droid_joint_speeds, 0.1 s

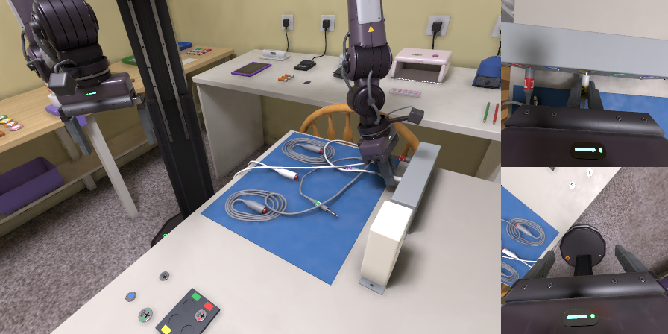R joints -3 2 -31 114 0 -111 30, 374 -46 1001, 0 0 -100, 0 -100 0, 110. L joints 56 65 -119 75 -13 -21 143, 407 532 797, 32 29 -90, 67 -74 0, 11. Torso joints 902. Base. Camera 882 141 1255, -81 9 -59, 18 98 -10

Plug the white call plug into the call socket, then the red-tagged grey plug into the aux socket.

[0.01, 0.00, 0.00, -0.01, 0.00, 0.00, 0.00, 0.00, -0.06, 0.08, 0.00, 0.25, 0.07, -0.19, -0.01, 1.00, 0.000, 0.000, 0.000, 0.00]
